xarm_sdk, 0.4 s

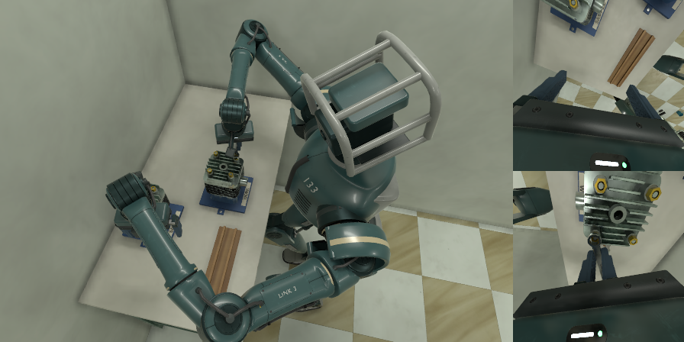R 313 -181 214, 2 -19 -98, 99 11 0, 12. L 510 132 277, 1 0 -100, -100 1 -1, 110. Base. Camera 271 432 1016, -3 -54 -84, -100 3 1
right.set_servo_cartesian([313.3, -181.3, 214.3, 179.8, 10.9, 96.3])
right.set_gripper_position(92)
left.set_servo_cartesian([510.2, 132.1, 277.1, -179.7, -0.1, -90.7])
left.set_gripper_position(850)
base.move(0.0, 0.0, 0.0)

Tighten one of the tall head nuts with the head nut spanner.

right.set_servo_cartesian([315.3, -180.7, 208.9, 179.9, 11.4, 96.3])
right.set_gripper_position(0)
left.set_servo_cartesian([510.3, 132.1, 277.0, -179.7, -0.1, -90.7])
base.move(0.0, 0.2, 0.0)
